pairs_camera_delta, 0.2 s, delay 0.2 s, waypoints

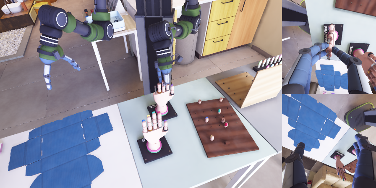R -334 -77 742, 9 70 71, 56 -63 54, 126, tips 0 -75 146, 12 74 147, -12 74 147. L 109 -63 831, 7 60 79, 23 76 -60, 7, tips 0 14 145, 12 -9 146, -12 -10 146. Base. Camera 792, -10 -70 -71

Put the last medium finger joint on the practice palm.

R: position x=+0 y=-1 z=+0 | L: position x=-1 y=-3 z=-3 rotation rx=-0.4 ry=-0.7 rz=+0.1 grip=+9 thumb thumb_x=+0 thumb_y=+4 thumb_z=+0 index index_x=+0 index_y=-5 index_z=+1 middle middle_x=+0 middle_y=-5 middle_z=+0 | base forward=+0 left=+0 turn_left=+0.0
